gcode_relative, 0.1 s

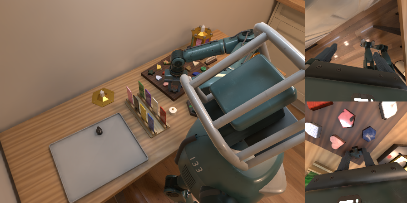R 172 -497 35, 0 0 -100, -100 -5 0, 37. L 311 362 233, 0 0 -100, 0 -100 0, 110. Base. Camera 208 295 922, 6 -62 -78, -99 -10 0

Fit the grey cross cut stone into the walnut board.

T1 G91 G1 X0.0 Y0.0 Z0.0 A0.0 B0.0 C0.0 S47.8
